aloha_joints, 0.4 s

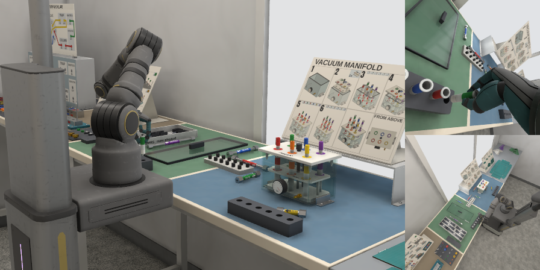R joints -24 42 51 101 -65 90 124, 327 289 106, -8 -23 -97, 86 -51 5, 4, tips 13 27 104, 13 50 105, 6 37 53. Torso joints 583. Base. Camera -653 -1241 553, 61 76 -23, 78 -63 0
[-0.413, 0.726, 0.888, 1.760, -1.140, 1.565, 2.169, 0.05, 0.013, 0.027, 0.104, 0.013, 0.050, 0.105, 0.006, 0.037, 0.053, 0.583, 0.000, 0.000, 0.000]

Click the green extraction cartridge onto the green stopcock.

[-0.344, 0.645, 0.929, 1.781, -1.106, 1.575, 2.104, 0.00, 0.014, 0.039, 0.100, 0.015, 0.038, 0.101, 0.006, 0.037, 0.053, 0.584, 0.000, 0.000, 0.000]
